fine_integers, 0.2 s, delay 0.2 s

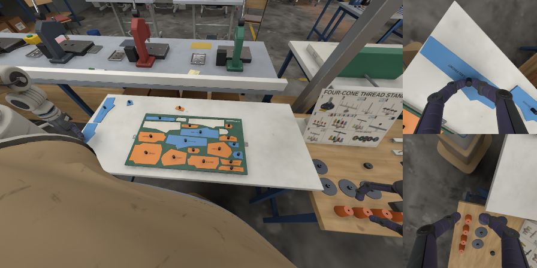R 328 -357 181, 0 0 -100, 84 54 0, 34, tips 0 -26 146, 0 25 146. L 117 695 71, 0 0 -100, 36 93 0, 7, tips 0 10 146, 0 -14 146. Base. Head 28 56. Camera 78 35 603, 49 26 -83, 47 -88 0
32811,-35667,18071,-15062,-27531,-34,3394,0,-2552,14550,0,2502,14617,11705,69519,7141,5824,30856,53,747,0,1045,14571,0,-1362,14611,0,0,0,4876,9779

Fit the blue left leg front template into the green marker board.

32837,-35646,18070,-15057,-27524,-53,3424,0,-2560,14548,0,2600,14596,11758,69479,8365,5830,30875,11,0,0,56,14147,0,222,13926,2,6,1,4871,9779
